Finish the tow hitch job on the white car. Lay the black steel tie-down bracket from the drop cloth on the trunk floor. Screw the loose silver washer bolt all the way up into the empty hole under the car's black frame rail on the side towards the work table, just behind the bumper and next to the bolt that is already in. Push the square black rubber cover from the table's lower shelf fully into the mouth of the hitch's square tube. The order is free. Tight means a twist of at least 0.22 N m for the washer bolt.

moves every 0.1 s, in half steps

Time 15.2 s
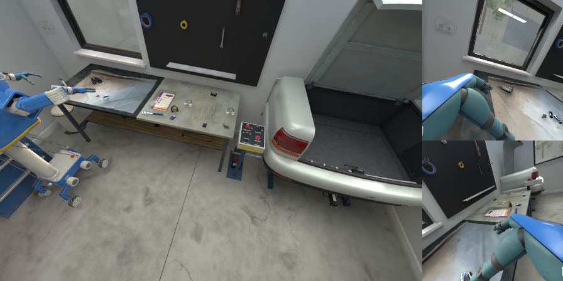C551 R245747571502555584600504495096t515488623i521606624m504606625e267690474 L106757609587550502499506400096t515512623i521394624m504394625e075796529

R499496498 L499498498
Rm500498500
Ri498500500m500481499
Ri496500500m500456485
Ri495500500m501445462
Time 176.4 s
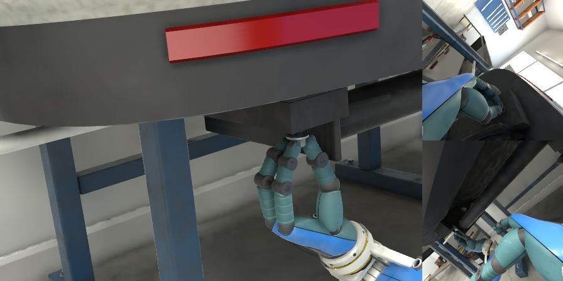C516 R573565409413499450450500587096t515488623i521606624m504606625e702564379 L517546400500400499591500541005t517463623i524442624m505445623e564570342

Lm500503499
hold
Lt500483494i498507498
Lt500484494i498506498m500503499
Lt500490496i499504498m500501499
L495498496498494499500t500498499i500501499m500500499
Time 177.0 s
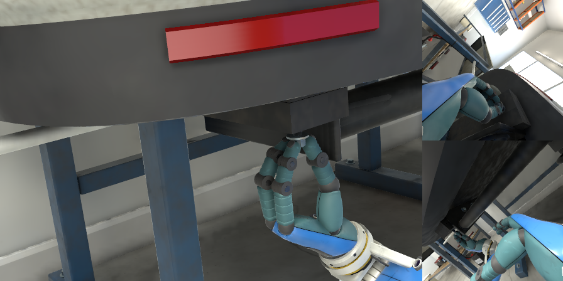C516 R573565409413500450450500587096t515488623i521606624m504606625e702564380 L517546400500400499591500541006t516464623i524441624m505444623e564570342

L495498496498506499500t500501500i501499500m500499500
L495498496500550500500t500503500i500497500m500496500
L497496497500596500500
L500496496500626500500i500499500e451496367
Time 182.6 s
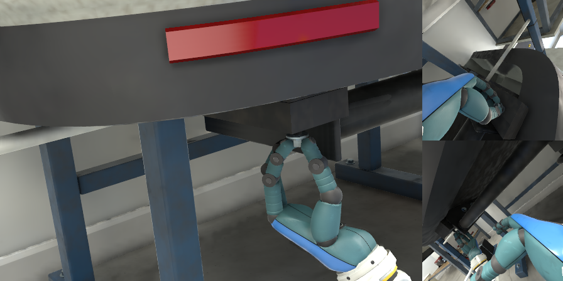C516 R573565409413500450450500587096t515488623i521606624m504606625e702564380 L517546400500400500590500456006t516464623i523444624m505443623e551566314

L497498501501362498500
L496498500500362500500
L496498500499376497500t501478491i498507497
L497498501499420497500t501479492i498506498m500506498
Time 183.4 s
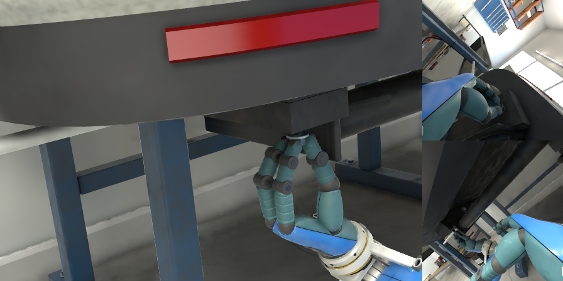C516 R573565409413500450450500587096t515488623i521606624m504606625e702564380 L517546400500400500591500542006t516464624i523443624m505443624e565570342

hold
Lt499484494i499505498
Lt499486495
Li499504499m501502499
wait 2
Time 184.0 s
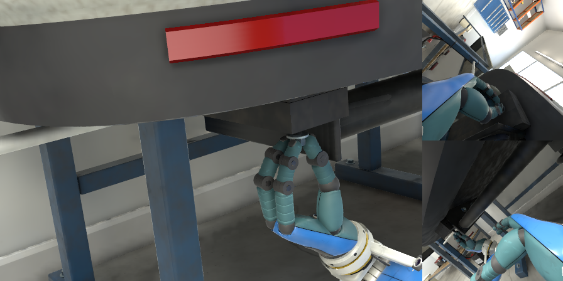C516 R573565409413500450450500587096t515488623i521606624m504606625e702564380 L517546400500400500591500542006t516464624i523443625m506442624e565570342

hold
Lt498487495
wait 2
Lt498486495
Lt499485494m500503498
Lt499484494
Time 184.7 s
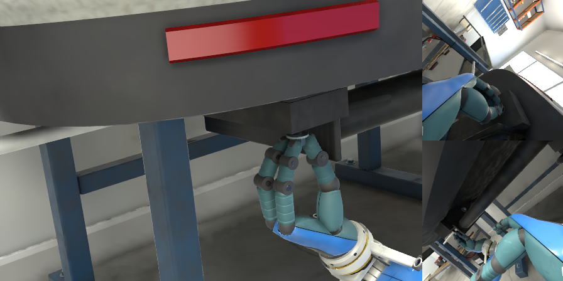C516 R573565409413499450450500587096t515488623i521606624m504606625e702564380 L517546400500400500591500542006t516464624i523443624m506442624e565570342

hold
Lt499482493i499505498m499505498
Li499506498
hold
Lt499481493
hold
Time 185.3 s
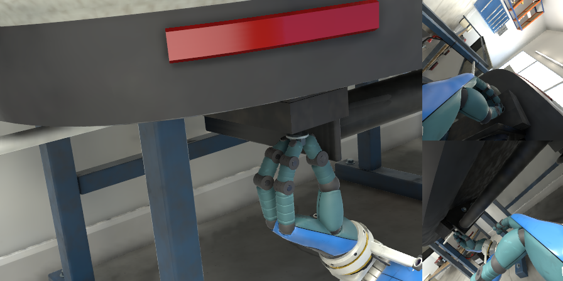C516 R573565409413499450450500587096t515488623i521606624m504606625e702564380 L517546400500400500591500542006t516463624i524443624m505443624e565570342

hold
Lt499484494i499505498m501503499
Lt499486494i499504498m501502499
Lt498487495
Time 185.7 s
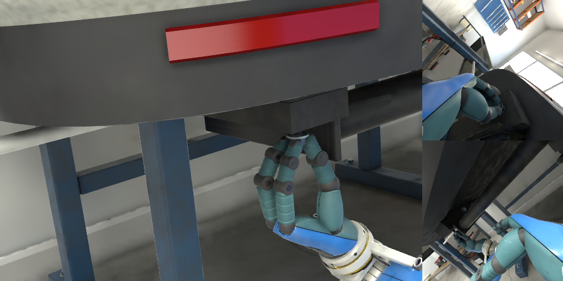C516 R573565409413499450450500587096t515488623i521606624m504606625e702564380 L517546400500400500591500542006t516464623i524443624m506442624e565570342

Li499503499m500502499
L494498498500498500500t499491497i499502499
L494498500500494500500t500498499i500501500m500501500
L494498500500508500500t500501500i500499500m500498500
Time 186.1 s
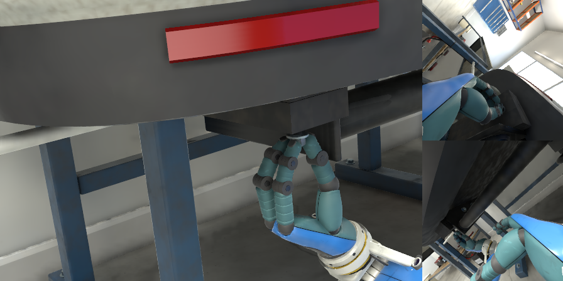C516 R573565409413500450450500587096t515488623i521606624m504606625e702564380 L517546400500400500590500543008t516466624i524443624m506442624e565570343

L496498500500552500500t500502500i500496500m500496500
L496496498500598500500i500497500e466506393
L499498497500628500500
L502498496500634500500
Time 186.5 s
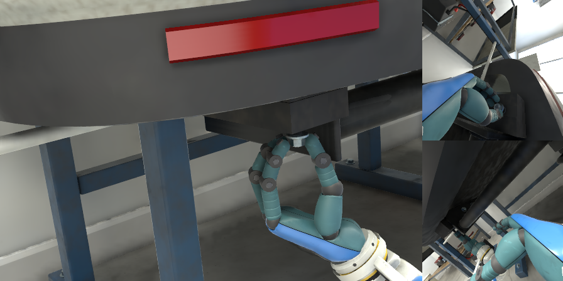C516 R573566409413500450450500587096t515488623i521606624m504606625e702564380 L517546400500400499598500483016t514470624i524440624m506438624e560570328

L503498497500636500500
L503498499500634500500t501499500i500502501m500502501e375434405
L501498498500636500500
L499498497499620502500m500503501
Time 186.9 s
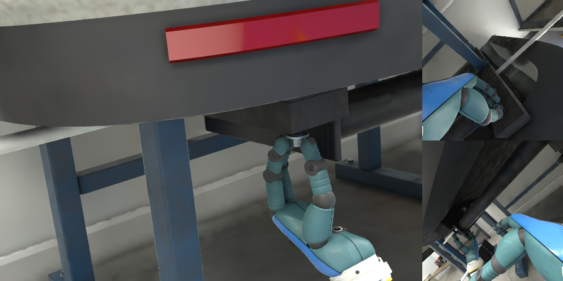C516 R572565409413500450450500587096t515488623i521606624m504606625e702564380 L517546400499400499550500414014t515469624i524441625m506440625e539560309

L499498497499580502500t500494499m500501500
L500496500500524500500t501485496i499504498m500505497
L502496501500454500500t502479493i498508497m500508496
L502496501500400500500t502483494i499506497
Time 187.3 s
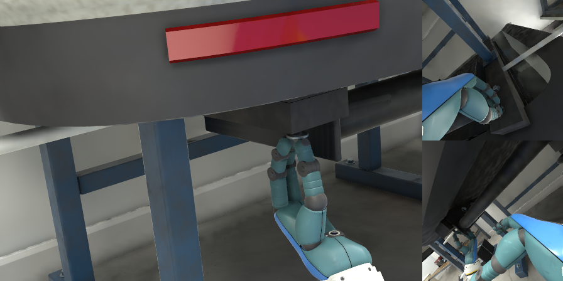C516 R572566408413500450450500587096t515488623i521606624m504606625e702564380 L517546400499400499546500411009t516465624i523444624m506439625e532555307

L501498503500372500500t501482494m499509496
L499498502498364499500t501480492i499506497m499511495
L499498502498362499500t501477491i499507498e602554605
L499498502499362497500t501477490m500511494
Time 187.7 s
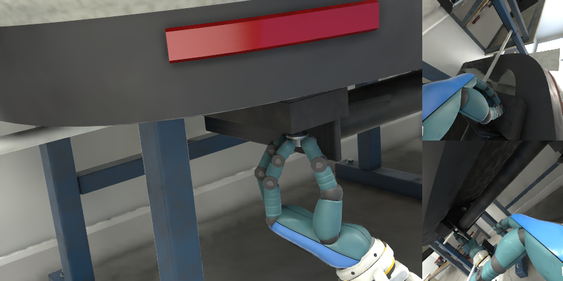C516 R573565408413500450450500587096t515488623i521606624m504606625e702564380 L517546399501400499597501477008t516465624i523445624m506440625e553568319

L497498503499364497500i499506498
L497498503499376497500t500485495i499503499m500507497
L497498503499418497500t500496499i500500499m499502499
L497498503501474498500t499501500i500498500m499498500
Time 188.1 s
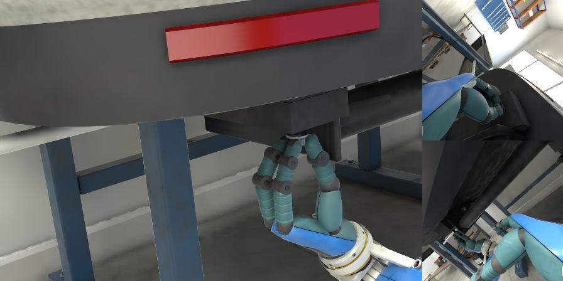C516 R573565409413500450450500587096t515488623i521606624m504606625e702564380 L517546400500400500591500542008t518466624i524444624m506443624e562570341

L496498500501546498500t499503500i500498500m500493502
L498498499500598500500i500498500m500496501
L501498498500628500500e450494371
L503498499500634500500
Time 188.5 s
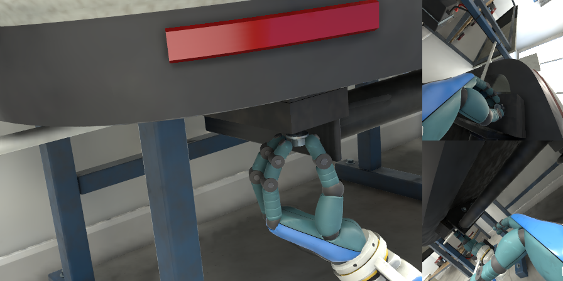C516 R573565409413500450450500587096t515488623i521606624m504606625e702564380 L517546400500400499598500483015t517469624i524442624m506437625e558570327

L503498499500636500500t499499500
L501498498500634500500t499499500i500498501m501502500
L501498498500634500500t499492498i499499501m500503499
L501496498500622500500t501483495i499504499m500507497
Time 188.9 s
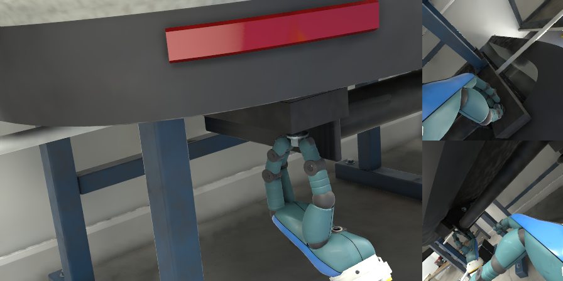C516 R572565409413500450450500587096t515488623i521606624m504606625e702564380 L517546400499400499550500413012t515466624i523441625m506440624e539560309

L501496498500580500500t502476491i498510497m499510496
L498498499499522502500t503478491
L499498502501452503500t504478492i498509497m500508497
L498498504502400501500t504478491i498510496
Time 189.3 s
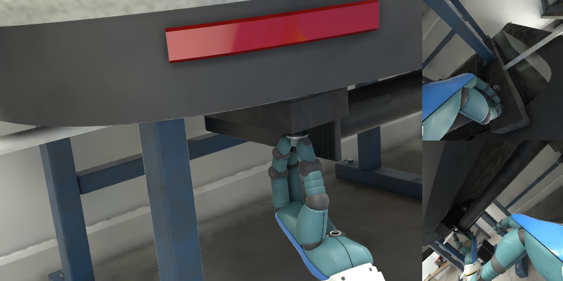C516 R573565408413500450450500587096t515488623i521606624m504606625e702564380 L517546400500400500545500411006t515463623i523442625m506443623e533555306

L498498504501370498500e611576557
L497498503499362497500t502479491
L496498500499362497500
L494498500499360497500t500480492i499509497m500505498
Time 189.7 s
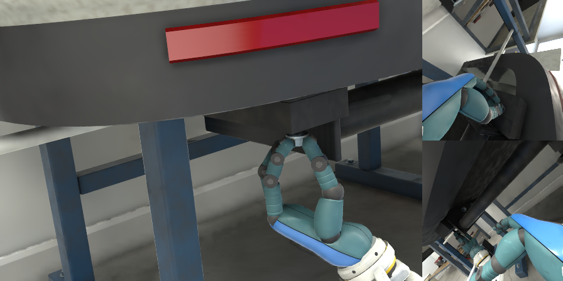C516 R573565409413500450450500587096t515488623i521606624m504606625e702564380 L517546400500400499597500476006t517464623i523442624m506444623e552568319

L494498500499360497500t500481493m500504498
L496498500499376497500t500487496i499505498m500502499
L496498500500416496500t500496499i499500500m500501500
L498498499502474496500t500501500i499498500m500498500
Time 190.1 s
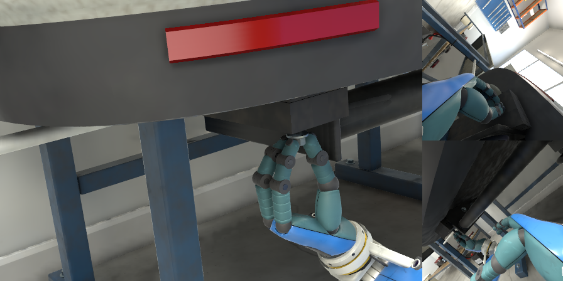C516 R573565409413500450450500587096t515488623i521606624m504606625e702564380 L517546400500400500591500541008t518466624i523442625m506445623e562570341

L496498498501542498500t499502499i500496500m500496500
L498498499500596500500t499501499
L501498498500624500500
L503498497501632498500i500501500e425476372
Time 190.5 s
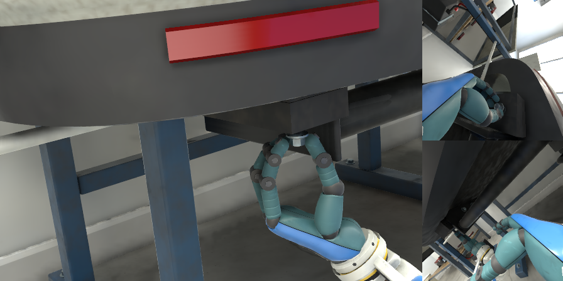C516 R573565409413499450450500587096t515488623i521606624m504606625e702564380 L517545400500400499598500483015t516469624i523439624m506441623e558570327

L502498496500634500500i500501500
L502500496500634500500t499501501i501502501m500501502
L501500498500634500500i501502501
L501498498500620500500t499497500i500499500m500499501
